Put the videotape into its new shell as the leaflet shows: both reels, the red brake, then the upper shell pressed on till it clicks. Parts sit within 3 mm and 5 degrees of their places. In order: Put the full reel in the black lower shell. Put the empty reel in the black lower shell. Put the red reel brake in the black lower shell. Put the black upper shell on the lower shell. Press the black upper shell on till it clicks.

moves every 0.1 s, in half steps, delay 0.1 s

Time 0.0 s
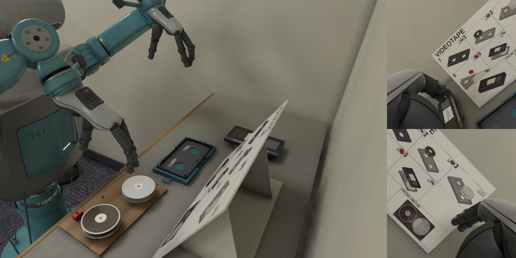C532 R467583355500600500591500458096t515488623i521606624m504606625e394563319 L490563442500600500409500542096t515512623i521394624m504394625e470546519

hold
B501502495
B504509482
B508517466
B511524451
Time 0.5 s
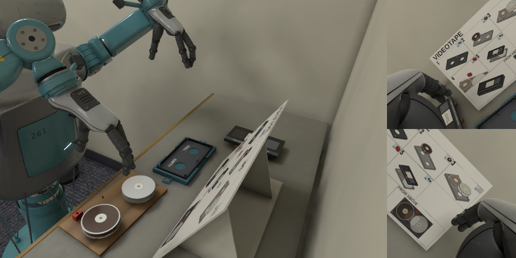C532 R464583352500600500588500453096t515488623i521606624m504606625e390563320 L492563437500600500412500547096t515512623i521394624m504394625e476546516

B513529441
B515531436
B515531436
B514528441
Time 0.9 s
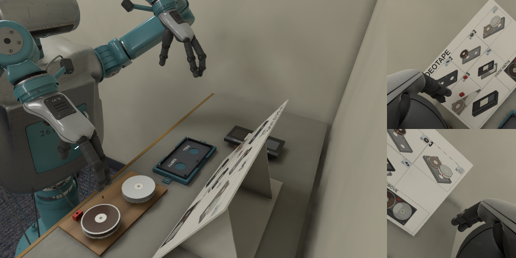C532 R456583343500600500578500437096t515488623i521606624m504606625e377563326 L500564422500600500422500563096t515512623i521394624m504394625e499546501

B512523451
B508517465
B504509481
hold
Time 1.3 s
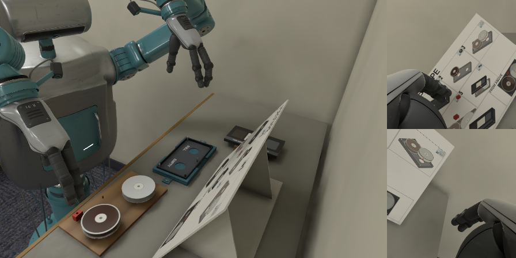C532 R450583338500600500570500429096t515488623i521606624m504606625e370563330 L503564411500600500430500571096t515512623i521394624m504394625e511546491

hold
hold
hold
hold
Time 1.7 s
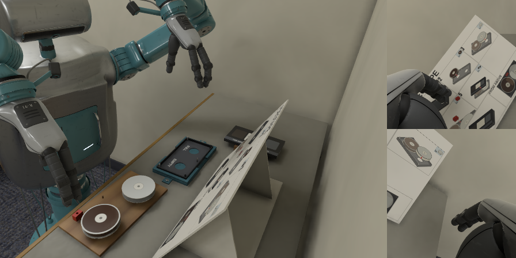C532 R450583338500600500570500429096t515488623i521606624m504606625e370563330 L502564411500600500430500571096t515512623i521394624m504394625e510546491

hold
L489510489500506500500
L480522476500514500500
L468536461500522500500
L457546450500528500500
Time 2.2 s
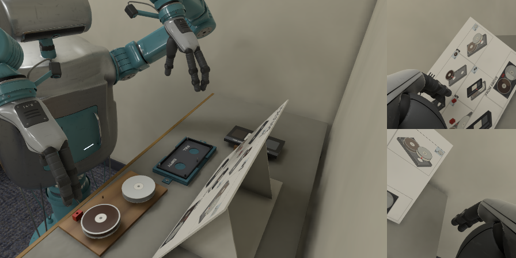C532 R450583338500600500570500429096t515488623i521606624m504606625e370563330 L499567408500600500434500576096t515512623i521394624m504394625e511547488

L451552444500534500500
L447556439500536500500
L447558439500536500500e504516454
L447558439498536501500e500516451
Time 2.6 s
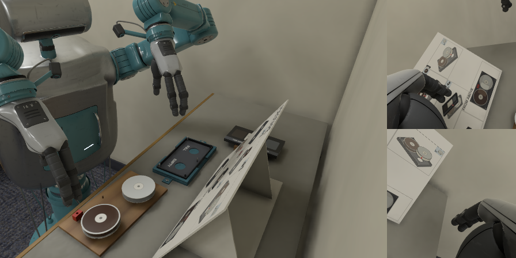C532 R450583338500600500570500429096t515488623i521606624m504606625e370563330 L489578396500600501455500589096t515512623i521394624m504394625e512550477

L444558438498536501500
L444558438500536500500
L447558439500536500500
L448558438499536503500
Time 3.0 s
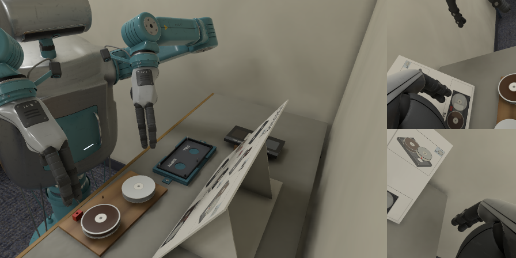C532 R450583338500600500570500429096t515488623i521606624m504606625e370563330 L477590382501600501481499598096t515512623i521394624m504394625e512556464

L447558439499536503500
L446558437498536501500e482530436
L446560437498536501500
L449562440498532501500
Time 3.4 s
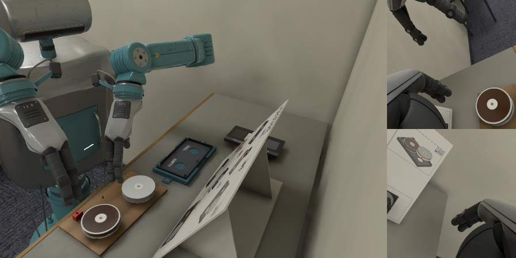C532 R450583338500600500570500429096t515488623i521606624m504606625e370562330 L465603369500600500507500600096t515512623i521394624m504394625e509563451

L460572453500524500500
L472578466500516500500
L481568479498508501500
L490550491
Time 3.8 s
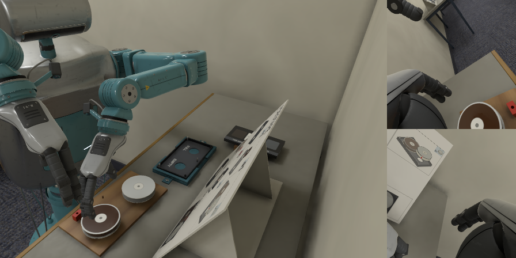C532 R450583338500600500570500429096t515488623i521606624m504606625e370563330 L458618360500600501524499597096t515512623i521394624m504394625e505573442

L497528497
hold
hold
hold
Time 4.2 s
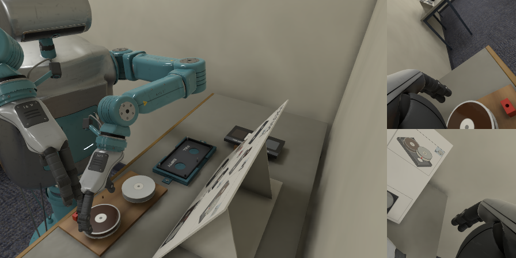C532 R450583338500600500570500429096t515488623i521606624m504606625e370563330 L457623359500600500524500597096t515512623i521394624m504394625e505575441

L500516500
L500534500e502512499
L498542501e502514499
L498538501
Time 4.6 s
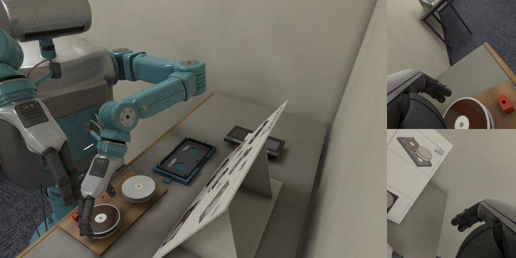C532 R450584338500600500570500429096t515488623i521606624m504606625e370563330 L457629359500600500524500597096t515512623i521394624m504394625e506577441

L498522501499500498500
L500508500
hold
hold
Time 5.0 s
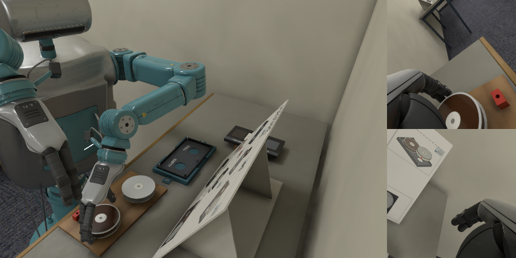C532 R450583338500600500570500429096t515488623i521606624m504606625e370563330 L456632359501600500524500597096t515512623i521394624m504394625e506579441

Lt500498501i500502501m500503500
Lt500496501i500505501m500505500
Lt500496501m500505500
Lt500494501i500506500m500505500
Lt500494500i500505500m500505500
Lt500495500i500505500m500505500
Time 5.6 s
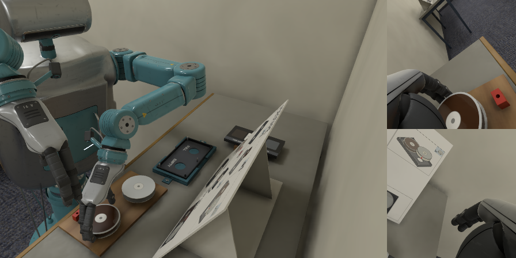C532 R450583338500600500570500429096t515488623i521606624m504606625e370563330 L456632359501600500524500597090t515506625i521401625m504400625e506579441

Lt500496500i500501500m500505500
Lt500495500m500505500
Lt500495500m500505500
Lt500498500m500501500
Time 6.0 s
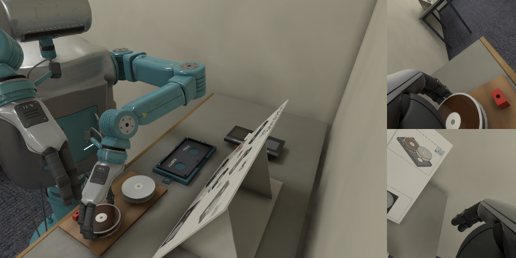C532 R450583338500600500570500429096t515488623i521606624m504606625e370563330 L457632359501600500524500597081t516500624i521403625m504405625e506579441

Lt499497501i500504501m500501500
Lt499493501i500507501m500503500
Lt500489501i500509501m500504500
hold
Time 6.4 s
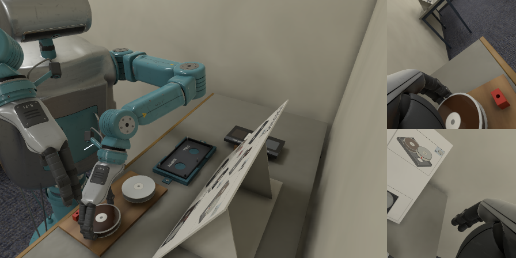C532 R450583338500600500570500429096t515488623i521606624m504606625e370563330 L456632359501600500524500597080t515500625i521405626m504405625e506579441

L500500500m500504500
Li499506501
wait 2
L500494500
L500484500
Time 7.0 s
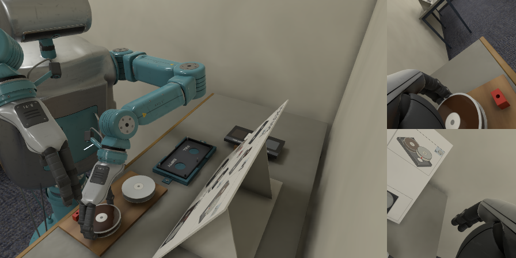C532 R450583338500600500570500429096t515488623i521606624m504606625e370563330 L456632359501600500524500597079t515499625i521405626m504406625e506578441

L501468504
L509456512500498500500
L528464539500492500500
L547478567500488500500e541482568
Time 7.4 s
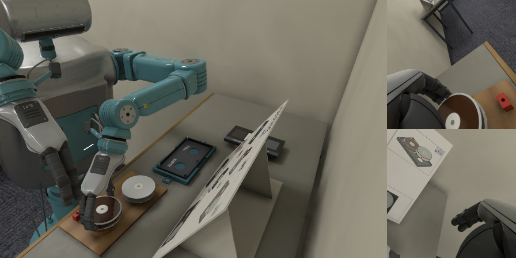C532 R450583338500600500570500429096t515488623i521606624m504606625e370563330 L459624362501600500521500598079t515499625i521405626m504406625e508575445

L560492584500488500500e546486585
L564496587500486500500
L562500590503486501500
L563500591503486501500
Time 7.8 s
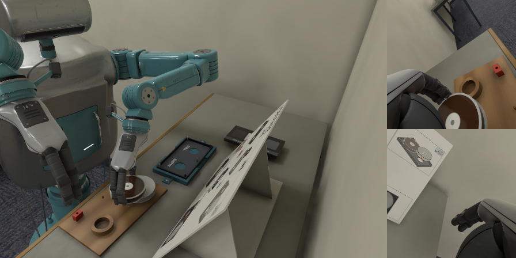C532 R450583338500600500570500429096t515488623i521606624m504606625e370563330 L472623381500600499511501599079t515499625i521405626m504406625e517574465

L565500591502486499500
L564500589502486499500e515502610
L562500590502486499500
L562500590503486501500
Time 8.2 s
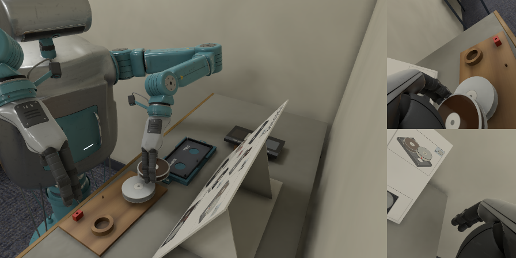C532 R450583338500600500570500429096t515488623i521606624m504606625e369562330 L485623400501600499501501600079t515499625i521405626m504406625e521575489

L563500591503486501500
L564500589500486500500
L564500589500486500500
L562500590502486499500
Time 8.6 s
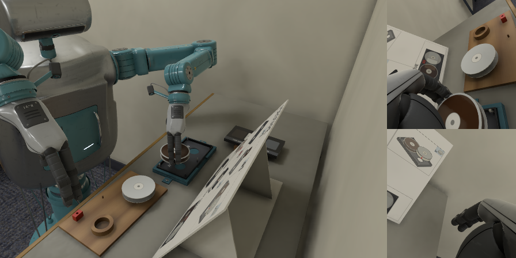C532 R450583338500600500570500429096t515488623i521606624m504606625e369563330 L499623419500600499490501600079t515499625i521405626m504406625e516579514

L561504586502486499500
L555510577502486499500
L536524550
L518534523
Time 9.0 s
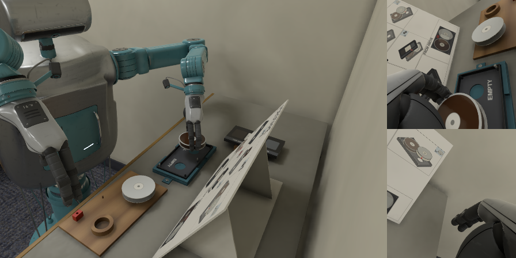C532 R450583339500600500570500429096t515488623i521606624m504606625e370562330 L510626435500600500482500598079t515499625i521405626m504406625e507583531

L505526507
hold
L500500500500498500500
hold
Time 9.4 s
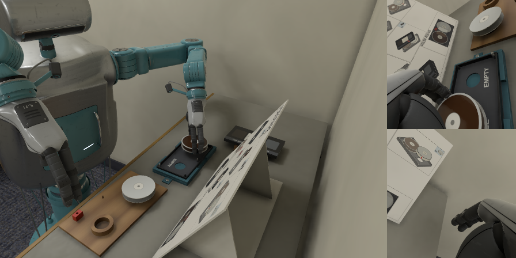C532 R450583338500600500570500429096t515488623i521606624m504606625e370562330 L510629436501600500481500598079t515499625i521405626m504406625e506584532

hold
L500500500502500499500
L498504501504496499500
L497508499506494498500
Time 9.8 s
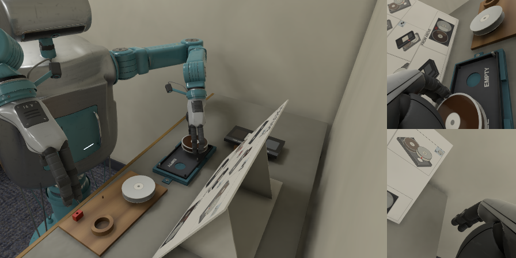C532 R450583338500600500570500429096t515488623i521606624m504606625e370562330 L511629436501600501480499598079t515499625i521405626m504406625e507584532

L497510499504496499500
L500508500
L500508500
L500510500
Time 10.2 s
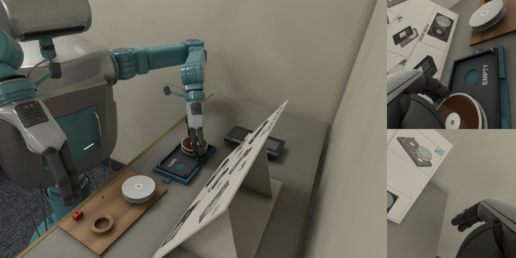C532 R450583338500600500570500429096t515488623i521606624m504606625e370562330 L510632436502600503478497597079t515499625i521405626m504406625e507584531

L500512500
L500510500
L500510500
L500510500
